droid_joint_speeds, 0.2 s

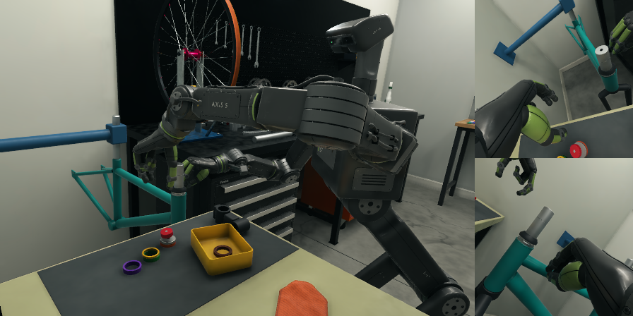R joints 14 31 -28 117 -164 29 -160, 526 -93 18, 62 36 -69, 61 33 72, 0, tips 14 41 124, 21 51 126, 4 50 125, -12 51 122, -28 53 109. L joints 116 46 -112 96 99 -49 14, 551 171 135, 0 0 -100, -82 57 0, 53, tips 15 -13 124, 24 -81 126, 7 -81 125, -9 -40 66, -21 -39 59. Torso joints 348. Base. Camera 414 896 414, -6 -96 -28, -100 4 6

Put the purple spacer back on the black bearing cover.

[0.00, 0.00, 0.00, 0.01, 0.00, 0.01, 0.00, 1.00, 0.000, 0.000, 0.000, 0.000, 0.000, 0.000, 0.000, 0.000, 0.000, 0.000, 0.000, 0.000, 0.000, 0.000, 0.000, -0.12, 0.44, 0.01, -0.20, 0.23, -0.01, -0.75, 0.45, 0.000, 0.000, 0.000, 0.000, 0.000, 0.000, 0.000, 0.000, 0.000, 0.000, 0.000, 0.000, 0.000, 0.000, 0.000, -0.004, 0.000, 0.000, 0.00]
